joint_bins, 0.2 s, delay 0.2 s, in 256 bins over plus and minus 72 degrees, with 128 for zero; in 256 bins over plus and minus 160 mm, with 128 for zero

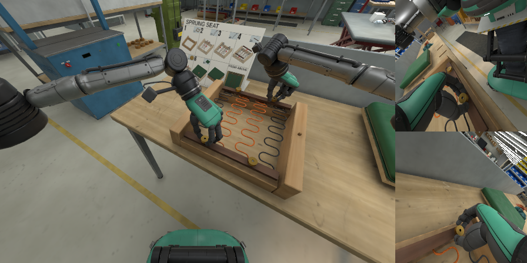R joints 102 39 -92 76 53 -103 109, 638 -319 84, 1 -4 -100, 24 -97 4, 21, tips 13 28 124, 23 64 125, 5 64 125, -10 43 56, -22 42 51. L joints 98 29 -86 94 122 -76 -69, 426 -22 84, -3 -3 -100, 62 78 -4, 21, tips 16 -29 124, 24 -64 125, 6 -65 126, -10 -43 56, -22 -42 51. Torso joints 176. Base. Head 0 38. Camera 176 0 415, 64 0 -77, 0 -100 0

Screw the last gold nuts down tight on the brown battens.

129 141 126 140 129 151 101 70 128 126 127 128 128 128 128 128 128 128 128 128 128 128 128 135 137 120 145 106 148 175 70 128 128 128 127 127 128 128 127 128 128 128 128 128 128 128 127 128 128 128 128 128
